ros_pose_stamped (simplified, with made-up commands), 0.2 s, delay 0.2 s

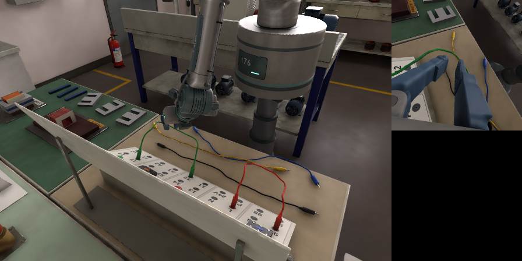R 551 0 915, -11 -68 -73, -94 31 -14, 20. Camera 917 609 1418, -48 -64 -60, -78 62 -4
pose: {position: {x: 0.5511, y: -0.0001, z: 0.9151}, orientation: {x: 0.524, y: -0.768, z: 0.266, w: 0.255}}
gripper: {position: 0.0196}

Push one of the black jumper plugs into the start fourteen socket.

pose: {position: {x: 0.5559, y: -0.0131, z: 0.9056}, orientation: {x: 0.601, y: -0.658, z: 0.327, w: 0.313}}
